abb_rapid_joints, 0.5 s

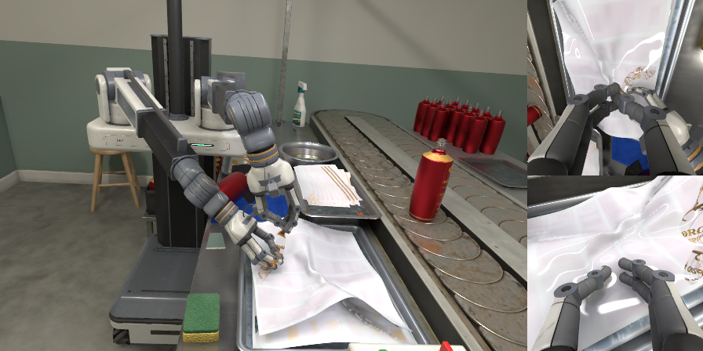R joints -34 76 227 50 -39 23, 638 367 25, 27 77 -58, 95 -32 1, 9, tips 0 -14 146, 12 13 147, -12 13 147. L joints 10 96 244 -20 -92 79, 702 373 161, 0 35 -94, 0 -94 -35, 0, tips 0 3 145, 12 -1 146, -12 4 144. Torso joints 552. Camera 1325 284 529, -92 5 -38, 3 100 7
T_ROB_R: MoveAbsJ [-33.8,76.2,226.5,50.1,-39.4,22.9], vmax, fine, tool0;
T_ROB_R: g_MoveTo 9.4;
T_ROB_R: Set_thumb [0.0,-13.7,145.6];
T_ROB_R: Set_index [11.5,12.6,146.7];
T_ROB_R: Set_middle [-11.5,13.0,146.6];
T_ROB_L: MoveAbsJ [10.1,95.9,244.4,-20.4,-91.8,78.6], vmax, fine, tool0;
T_ROB_L: g_MoveTo 0.0;
T_ROB_L: Set_thumb [0.0,2.5,144.8];
T_ROB_L: Set_index [11.5,-1.1,146.4];
T_ROB_L: Set_middle [-11.5,4.0,144.2];
Set_torso [551.6];

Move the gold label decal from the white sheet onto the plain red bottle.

T_ROB_R: MoveAbsJ [-33.8,76.0,227.8,50.1,-39.6,23.1], vmax, fine, tool0;
T_ROB_R: g_MoveTo 11.2;
T_ROB_R: Set_thumb [0.0,-14.0,145.7];
T_ROB_R: Set_index [11.5,13.0,147.0];
T_ROB_R: Set_middle [-11.5,15.7,147.8];
T_ROB_L: MoveAbsJ [10.4,101.6,247.3,-11.7,-99.0,77.5], vmax, fine, tool0;
T_ROB_L: Set_thumb [0.0,-25.9,124.5];
T_ROB_L: Set_index [11.5,23.5,131.9];
T_ROB_L: Set_middle [-11.5,22.1,132.2];
